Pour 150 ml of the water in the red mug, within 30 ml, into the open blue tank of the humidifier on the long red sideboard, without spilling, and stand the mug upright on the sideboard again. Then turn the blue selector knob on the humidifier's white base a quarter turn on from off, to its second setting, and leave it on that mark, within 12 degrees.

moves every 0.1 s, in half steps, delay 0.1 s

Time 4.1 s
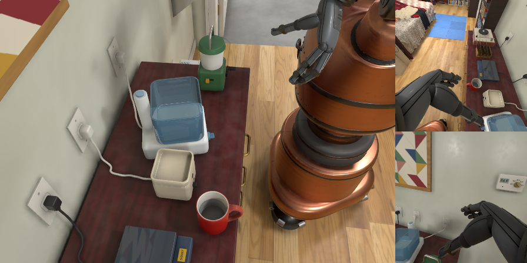C552 R523584487461566435408472527081t513490603i518589604m503590605r489590602e624517524 L534593367426567510472457586080t513510603i518411604m503411605r489410602e612514429

hold
Lt500501500i500498500
Lt500507497i500492496m500495498r500498499
Lt500514493i500486492m500490494r500492496
Lt499517489i500481487m500482488r500488493
Lt500515488i500485489m500487490r500482487
Lt499509492i500490491m500491493r500487490
Lt501504495m500494495
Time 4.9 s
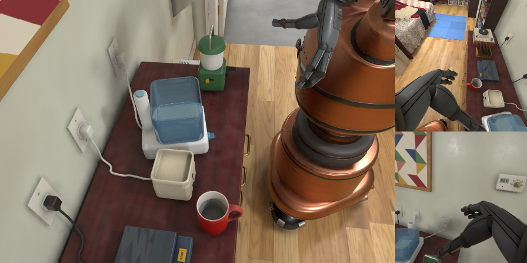C552 R523584487461566435408472527081t513490603i518589604m503590605r489590602e624517524 L534593367426567510472457586080t512527594i518395595m503395596r489398595e612514429

Lr500496497
hold
hold
L496498497501500502500
L491496491501502506500
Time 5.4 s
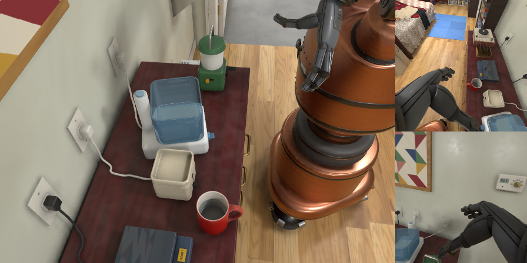C552 R523584487461566435408472527081t513490603i518589604m503590605r489590602e624517524 L534593367426567510472457586080t513531589i518390590m503389591r489389588e612514429

L486496482502504508500
L483496477503506510500
L478498471502506512500
L474500464501506515500
L471506457502504517500
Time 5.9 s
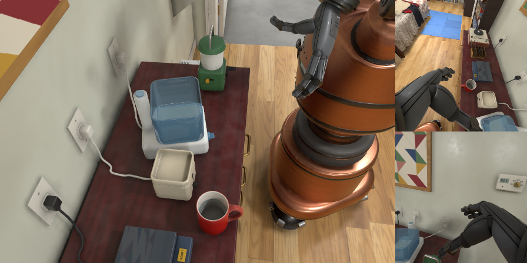C552 R523584487461566435408472527081t513490603i518589604m503590605r489590602e624517525 L530592362422560514479453586080t513531589i518390590m503389591r489389588e613513419

L470514450502504517500
L468524444501504515500
L469536442498502513500
L471550441497502511500
L471564441495502507500
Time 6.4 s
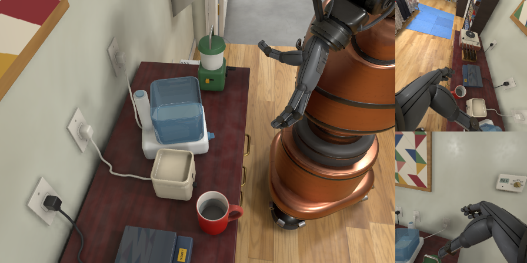C552 R523584487461566435408472527081t513490603i518589604m503590605r489590602e624517525 L521597349414549517489450586080t513531589i518390590m503389591r489389588e608514395

L473578444491502505500
L479588448488500499500e441548413
L482598457486502494500e431554425
L483604468482506491500e422560437
L490606472479506491500e420566447
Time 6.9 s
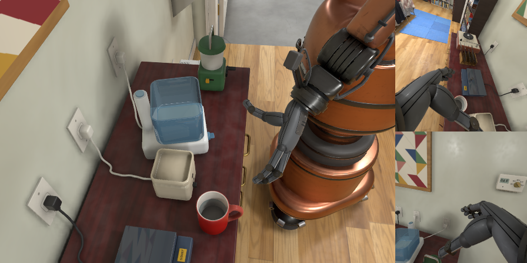C552 R523584487461566435408472527081t513490603i518589604m503590605r489590602e624517524 L514619334414549515492458590080t513531589i518390590m503389591r489389588e593526371

L493604479477508487500e420568459
L498600488476510485500e422568471
L501594493475514486500e424568481
L502584499475514486500e430566492
L503574501475514486500e436560499
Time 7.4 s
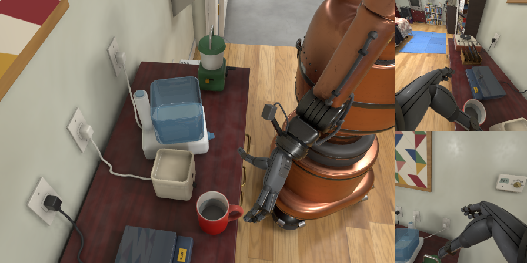C552 R523584487461566435408472527081t513490603i518589604m503590605r489590602e624517525 L513648329422561511497479598080t513531589i518390590m503389591r489389588e572544361

L502562504477516487500e444556505
L503552505478516489500e452550507
L503542505481514490500e460542510
L503532505485510492500e469534510
L500522504488508495500e476524510
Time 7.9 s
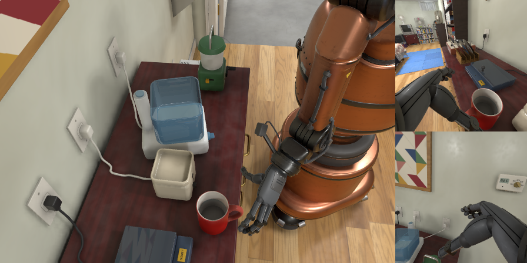C552 R523584487461566435408472527081t513490603i518589604m503590605r489590602e624517525 L514665330431572507510500599080t513531589i518390590m503389591r489389588e557559362

L501512502494506497500
L501506502
hold
hold
L498502501t499500500i500502501m500501501r500502501
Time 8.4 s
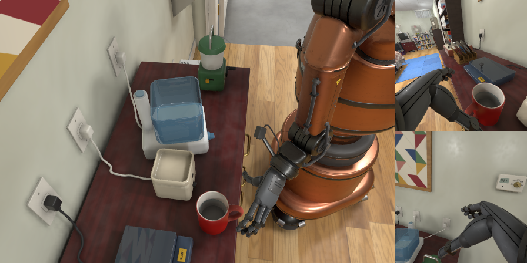C552 R523584487461566435408472527081t513490603i518589604m503590605r489590602e624517524 L514668330433574506515505599080t513531589i518390590m503389591r489389588e554562363

L483516502t499493507i500513509m500512509r500513509
L465534502498500501500t499488509i500513509
L453546505t500489509i500508506m500511508r500508506
L450548504i500504503r500504503
L459540503i500503501m500501500
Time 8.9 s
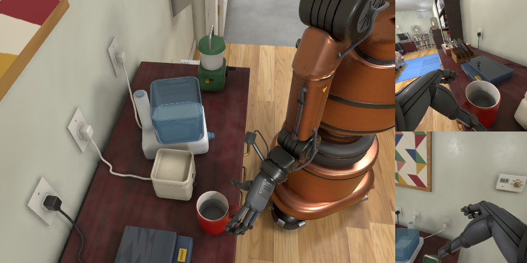C552 R523584487461566435408472527081t513490603i518589604m503590605r489590602e624517524 L507675331433574506515506599080t512522597i518401598m503400599r489400596e550569364

L468530503t500506495i500501501m500500501
L474524502t500502498
L480518504t500499500i500499500
L488510504t500498501m500501500
L496502500t500496502i500502501
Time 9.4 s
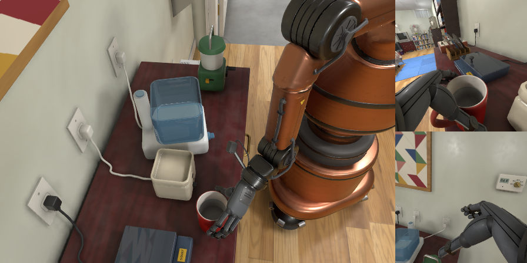C552 R523584487461566435408472527081t513490603i518589604m503590605r489590602e624517524 L499683332433574506515505599080t513521597i518402599m503402601r489402598e546578366

Lt500501500i500501500
Lt503499501
Lt501501500i500505503m500505503r500505503
Li500503502
Li500504503m500505503r500505503
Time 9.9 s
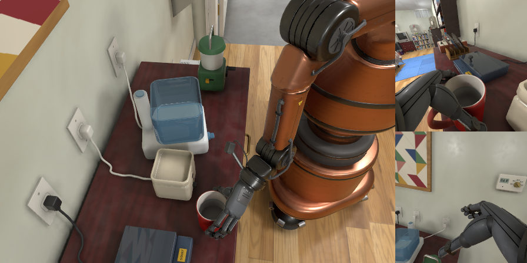C552 R523584487461566435408472527081t513490603i518589604m503590605r489590602e624517524 L498683332433574506515506599080t514520599i518404600m503403601r489403598e545579366

Li500505502m500505502r500505502
Li500505503m500505502r500505502
Lt500500499i500505502m500505501r500505501
Lm500504500r500505501
Li500498499m500505500r500505500
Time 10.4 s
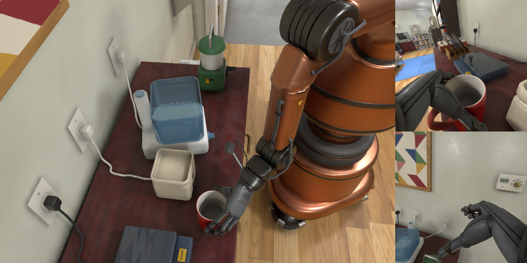C552 R523584487461566435408472527081t513490603i518589604m503590605r489590602e624517524 L498683332433574506515506599080t513520598i517411604m503412605r490411602e545579366

Lm500505500r500505500
Lt499501500m500506500r500505500
Lt499502499m500505500r500505500
Lt500503498m500505500r500505500
Lt500503498m500505500r500505500
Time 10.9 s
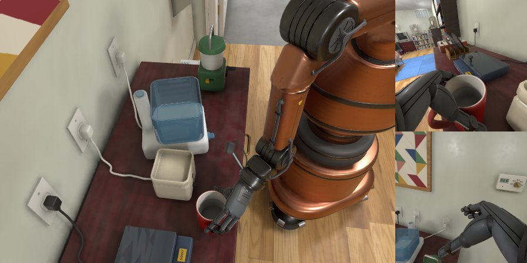C552 R523584487461566435408472527081t513490603i518589604m503590605r489590602e624517524 L498683332433574506515506599080t513522597i518409603m503419605r490419602e545579366

Lt500503498m500505500r500505500
Lt500496502i500503501m500502500r500498500
Lt500494503i500504501
Lm499500500
L500492500t500496502m500501500
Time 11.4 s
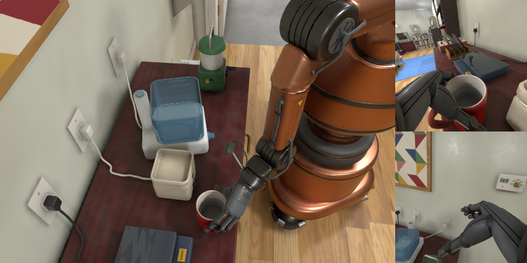C552 R523584487461566435408472527081t513490603i518589604m503590605r489590602e624517524 L498683332433574506515506599080t513524596i517411604m504422605r490421602e545579366

L499480498t500498501m500502500
L499464498t501497502i500502502m500505500r500502500
L500454500t501496502
L500452500
L501458502t500497501i500502501r500501500
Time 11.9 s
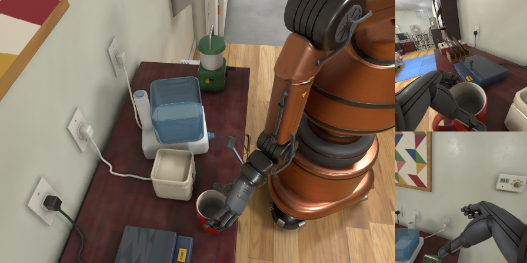C552 R523584487461566435408472527081t513490603i518589604m503590605r489590602e624517524 L498677332433574506515506599080t513519598i517414605m503424605r490421602e547572367

L501474502t500497501i500502501
Lt500496502i500503501m500502500
Lt500505498i500502500m500505500r500505500
L500500500t500505498i500501499
Lt500504499i500500499m500505500r500505500
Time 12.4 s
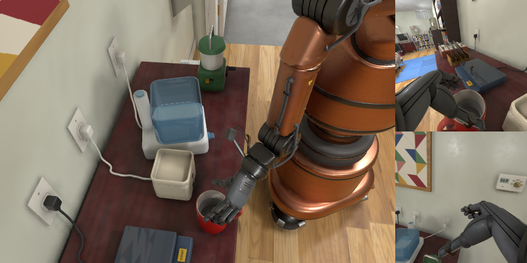C552 R523584487461566435408472527081t513490603i518589604m503590605r489590602e624517524 L498671332433574506515506599080t513515600i517417606m503427605r490423602e549567367

Li500498499m500505500r500505500
Lt500499501i500497498m500505500r500505500
Lt500498501i500497498m500505500r500505500
Lt500497501i500492498m500505500r500505500
Lm500505500r500505500
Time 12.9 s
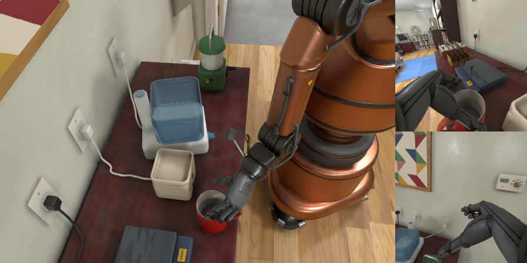C552 R523584487461566435408472527081t513490603i518589604m503590605r489590602e624517524 L498671332433574506515506599078t513518599i517421607m503435605r490431602e549567367

Lt500498501m500505500r500505500
Lt500497502m500505500r500505500
Lm500505500r500505500
Lt500495503m500505500r500505500
Lt500494502m500505500r500505500
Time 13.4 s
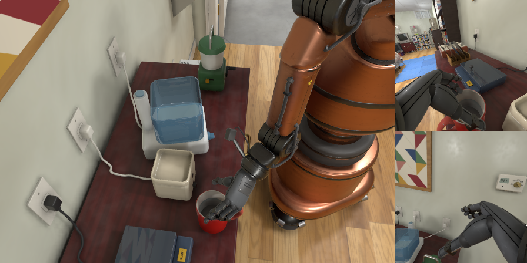C552 R523584487461566435408472527081t513490603i518589604m503590605r489590602e624517524 L498671332433574506515506599074t513514601i517413605m503443605r490439602e549567367

Lt500494502m500505500r500505500
Lt500495502m500505500r500505500
Lt500498501m500505500r500505500
Lt500493501m500505500r500505500
Lt500495500m500505500r500505500
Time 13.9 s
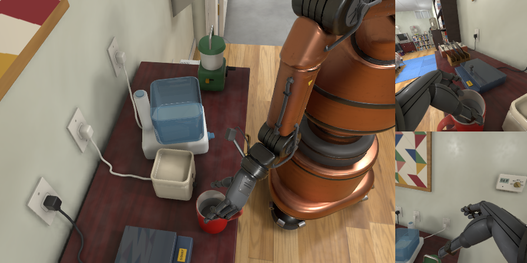C552 R523584487461566435408472527081t513490603i518589604m503590605r489590602e624517524 L498671332433574506515506599063t513508604i517413605m503450605r490446602e549567367

Lt500496500m500505500r500505500
Lt500497500m500505500r500505500
Lt500496500r500505500
Lt500496500r500505500
Lt500496500r500504500
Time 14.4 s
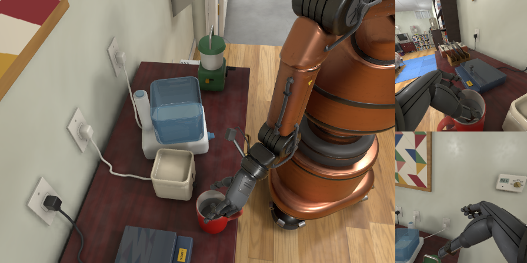C552 R523584487461566435408472527081t513490603i518589604m503590605r489590602e624517524 L498671332433574506515506599053t513501605i517413605m503457606r490453602e549567367

Lt500496500r500503500
Lt500495500
hold
Lt500495500
Lt500494500
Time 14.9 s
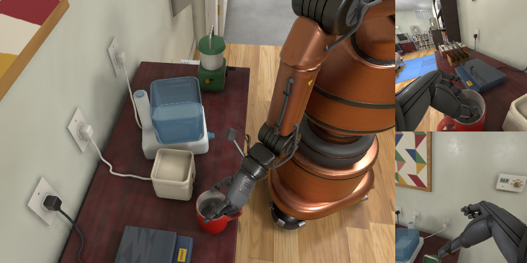C552 R523584487461566435408472527081t513490603i518589604m503590605r489590602e624517524 L498671332433574506515506599046t513494605i517413605m503458605r490458602e549567367

Lt500494500
Lt500493500
Lt500493500
Lt500493500
Lt500493500
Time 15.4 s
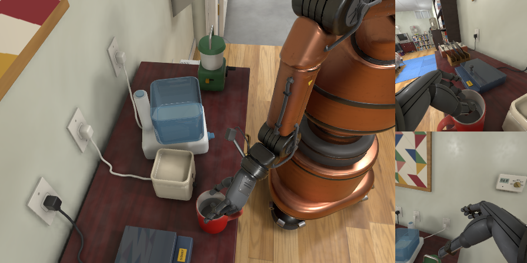C552 R523584487461566435408472527081t513490603i518589604m503590605r489590602e624517524 L498671332433574506515506599038t513486605i517413605m503458605r490458602e549567367

Lt500494500
Lt499494500
Lt499494500
Lt500494500
Lt500494500
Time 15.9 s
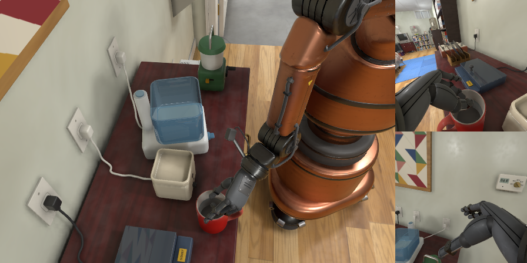C552 R523584487461566435408472527081t513490603i518589604m503590605r489590602e624517524 L498671332433574506515506599028t513477605i517413605m503458605r490458602e549567367

Lt500494500
Lt500494500
Lt500494500
Lt500494500
Lt500494498i500502501m500502499r499494500
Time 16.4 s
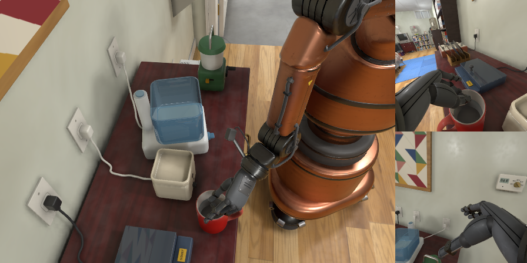C552 R523584487461566435408472527081t513490603i518589604m503590605r489590602e624517524 L498671332433574506515506599020t513468605i517413605m503458605r490458602e549567367

Lt502482492i500512503m501506497r500484500
Lt500498500i500504501m501500500r500501500
Li500502499m500499500
Li500497498r500506499
Lr500504499
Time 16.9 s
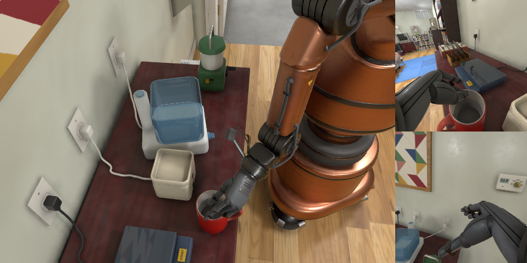C552 R523584487461566435408472527081t513490603i518589604m503590605r489590602e624517524 L498671332433574506515506599006t514459603i517421607m504459605r489454603e549567367

hold
Lt499502500
Lt500489495i500499500m500503499r500484500
Lt502476487i500508501m501507496
Lt504468478i500517501m501510494
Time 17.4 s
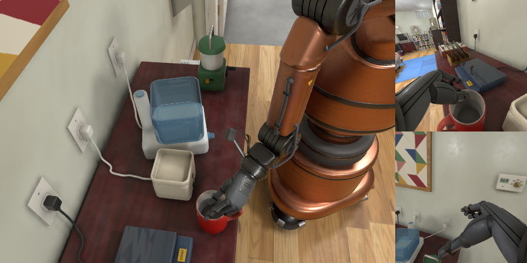C552 R523584487461566435408472527081t513490603i518589604m503590605r489590602e624517524 L498671332433574506515506599007t514460604i517421607m503459605r489455602e549567367

Lt503476483m501508495
Lt497521510i501486497m499494503r500503500
Li500489497r500505500
hold
Li500499499m500497502r500505500
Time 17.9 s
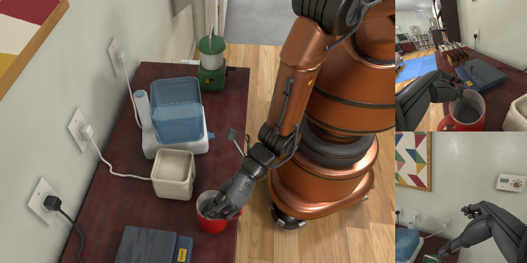C552 R523584487461566435408472527081t513490603i518589604m503590605r489590602e624517524 L498671332433574506515506599000t514451600i518421607m504462603r489444602e549567367

Li500504499r500505500
Li500505500r500505500
Lr500505500
Li500506500r500505500
Lr500505500
